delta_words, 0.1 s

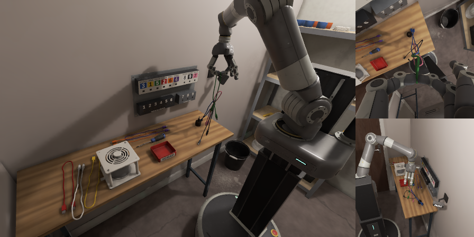R 260 313 956, 4 100 -5, 99 -3 14, 0, tips 0 -8 155, 30 94 177, 0 13 157, -30 94 177. Base. Camera 1562, 4 55 84, 100 -7 0

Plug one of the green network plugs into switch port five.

R left 11 up 16 near 5 ccw 5 open 1t500517489i500500500m500471482r500500500 B500500500
